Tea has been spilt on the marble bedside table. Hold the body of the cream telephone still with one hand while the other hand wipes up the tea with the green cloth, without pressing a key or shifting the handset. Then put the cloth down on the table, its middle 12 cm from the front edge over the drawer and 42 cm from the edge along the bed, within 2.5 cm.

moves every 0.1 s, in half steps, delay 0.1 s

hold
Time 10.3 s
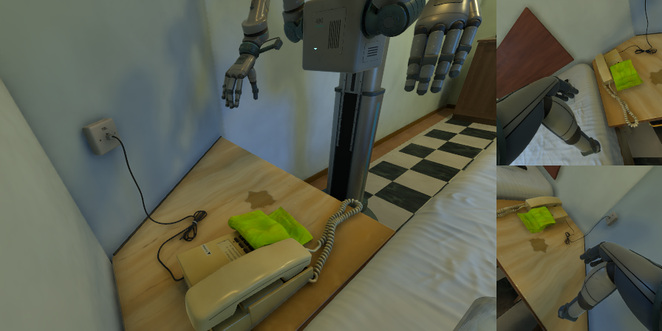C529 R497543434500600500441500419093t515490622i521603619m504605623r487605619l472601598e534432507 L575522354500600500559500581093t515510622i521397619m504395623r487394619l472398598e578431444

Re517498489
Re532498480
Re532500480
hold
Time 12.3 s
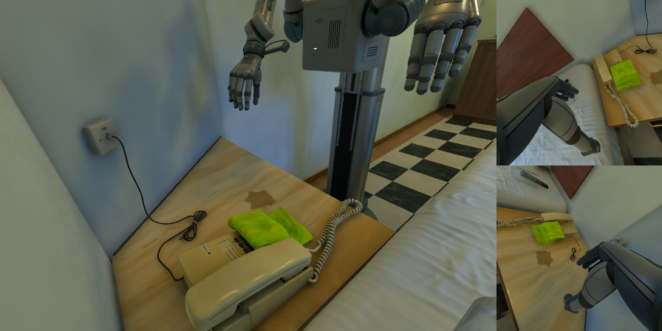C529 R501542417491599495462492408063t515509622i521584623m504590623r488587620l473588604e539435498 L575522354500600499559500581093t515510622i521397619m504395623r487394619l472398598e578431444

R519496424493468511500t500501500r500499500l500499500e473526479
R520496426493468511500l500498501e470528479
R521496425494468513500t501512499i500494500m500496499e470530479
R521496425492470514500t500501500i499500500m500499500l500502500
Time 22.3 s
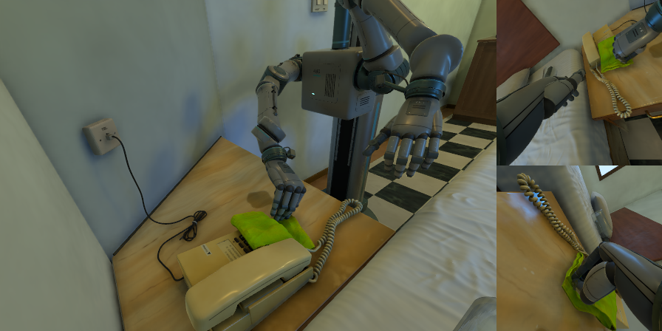C529 R514595353475589461553479418000t515539618i521545618m505542620r488548620l472550606e523537472 L575564354500600499559500581000t565404580i523411610m505407616r486413611l467423596e578474444

Re492520505
hold
R498502501e492520503
Re492524505
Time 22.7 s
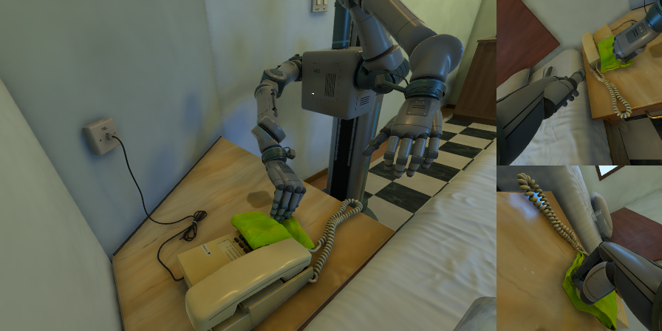C529 R514595353475589461553479418000t515539618i521545618m505542620r488548620l472550606e522539473 L575564354500600499559500581000t565404580i523411610m505407616r486413611l467423596e578474444

Re494520506
hold
R500500500e499512503
R500490500e496506500 L500502500
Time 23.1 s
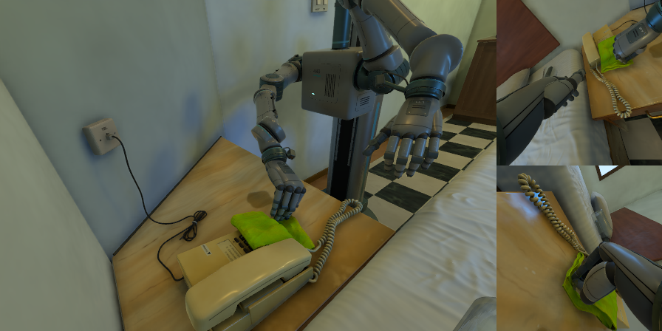C529 R514595353475588461553479418000t515539618i521545618m505542620r488548620l472550606e521543474 L575564354500600499559500581000t565404580i523411610m505407616r486413611l467423596e578474444

R501472502
R502450503
R504430502
R503418505502502499500 L493500500500502500500
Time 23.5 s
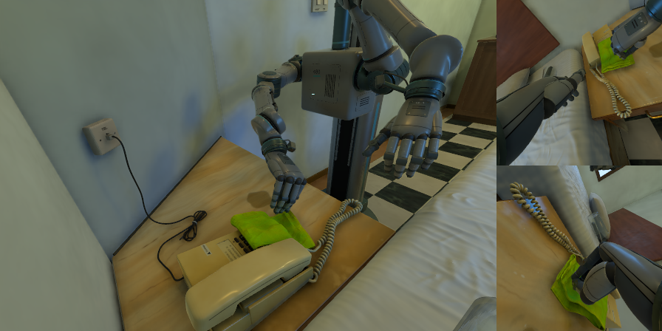C529 R515587353474588461553479418000t515539618i521545618m505542620r488548620l472550606e519541475 L575565354500600500559500581000t565404580i523412610m505407616r486413611l467423596e578475444

R502412511502506496500 L475500494499506503500
R496420517501514494500i498485491m500497496r500504500l500504501e479440520 L453500489498510504500
R489440524502522492500e478440525 L427500485496516505500
R483462530503528489500t505525485i499486492e480440529 L410500481495522508500
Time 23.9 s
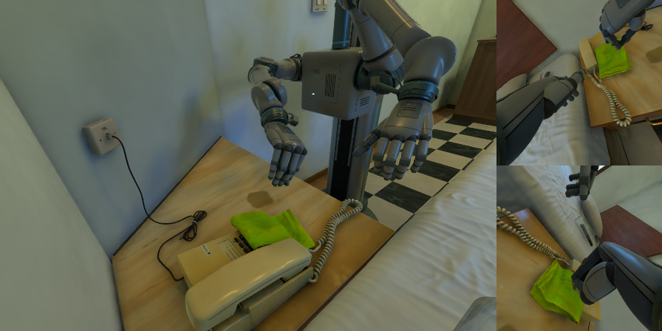C529 R515570356474589463547478414000t515539618i521546618m505544620r488549620l472551606e515528478 L568564352498600499563502577000t565404580i523412610m505407616r486413611l467423596e577475443

R480478532504532488500t503516491i499490494m499498498e488440526 L402500479495524510500
R480486532504534488500t502508496i500494497m498500500e496442524 L401498477495524510500
R481488531504534488500t501499500i501498499m498502501 L399498478495522510500
R480488532503532489500t500490502i501503501m498505502 L399500478495524510500
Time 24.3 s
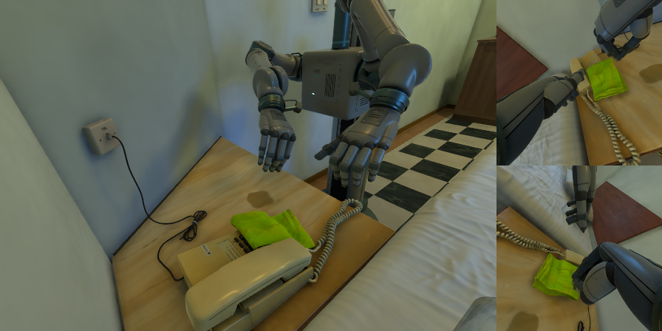C529 R511565363475592472523477405000t515539617i522547618m505546620r488552620l472553607e512516483 L547564347492600496576509565000t565404580i523412610m505407616r486413611l467423596e575477437

R481488533503532489500t499488503i500505501m499505502 L401500477495524510500
R481488533503532486500t500494502i500503501m500502501 L401498477493524511500
R480488532503532486500t502514495i499492497m501495498 L401498477493522511500
R480490532504532488500t505532484i498483492m501490495 L401502477494522509500
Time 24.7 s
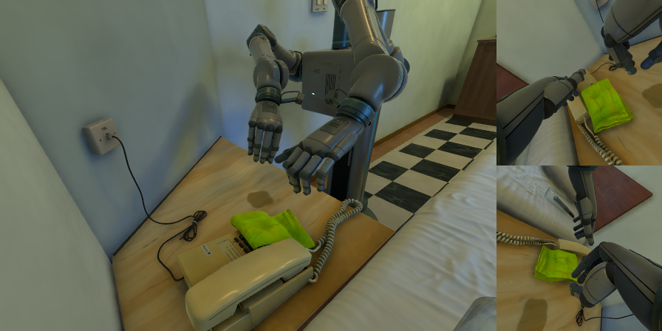C529 R507563370478595479499478402006t514530620i522551619m504550622r488552620l472553607e515504488 L525564342484599494585517550000t565404580i523412610m505407616r486413611l467423596e572481429

R480488532504534488500t500501502i499512503m500503501 L402508476495520508500
R481488531503532489500t500495505i500507503 L413516474495516508500
R482488532503532489500t500497505m501506503e511474514 L417524474497512507500e480550453
R482490532504530488500t500501502i501507502e509480514 L425532474498508504500e480554456
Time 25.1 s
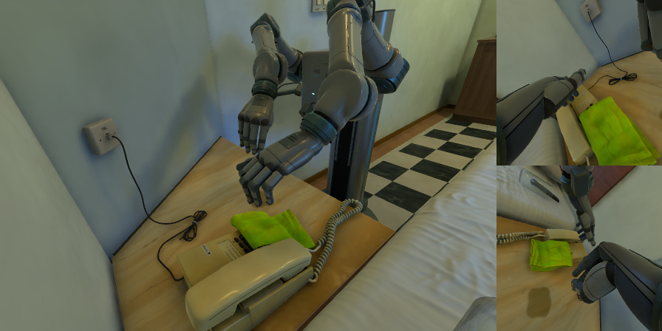C529 R502560378482597486473481406002t515536621i521555621m504551622r488552620l472553607e519496490 L505566336479597494590522537000t565404580i523412610m505407616r486413611l467423596e567490420

R480490532504530488500t500505500i500501500e509480511 L431540473
R482490528504528491500t500505500i500497499e510482508 L442540475
R488492522503522493500t500504500i500497499 L455532481499500503500
R492496514502514496500t500504501i500503501m500499500 L471522488
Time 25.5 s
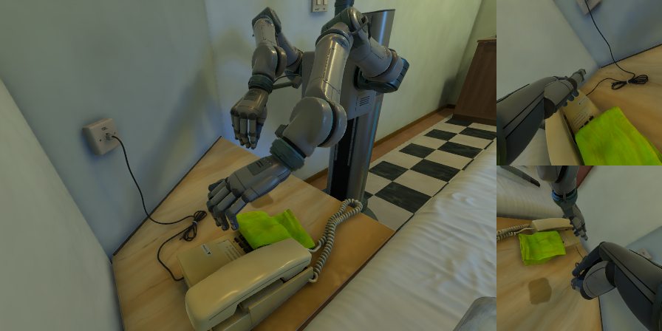C529 R499558384488599491452486413000t515540622i522555621m504552623r488552620l472553607e521491493 L491574331478597494591523534000t565404580i523412610m505407616r486413611l467423596e562503411

R497498507t500503500i499505501 L487512491
L498504497
hold
hold
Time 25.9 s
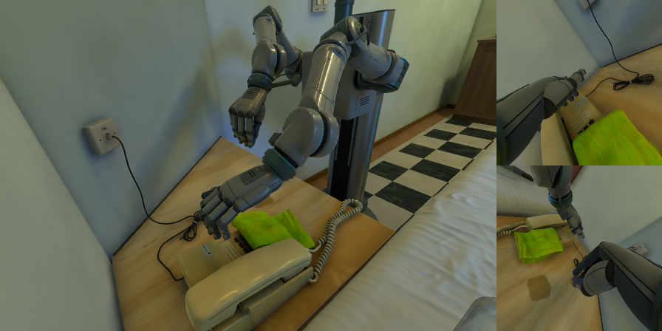C529 R498558385489599492448487415000t515543622i521559622m504552624r488552620l472553607e522490494 L488576330477597494591524534000t565404580i523412610m505407616r486413611l467423596e561508409

R503504493501494502500t500488500i500505501m500513499r500512500l500511501 L503480498
R506508487500488507500t500475500i500517501m500525500r500526501l500521501 L507462493
R510512482500482512500t500467500i500525501m500532500r500528500l499529499 L521454484
R512514478501476516500t500475500m500521499r500518499l500519498 L534460479
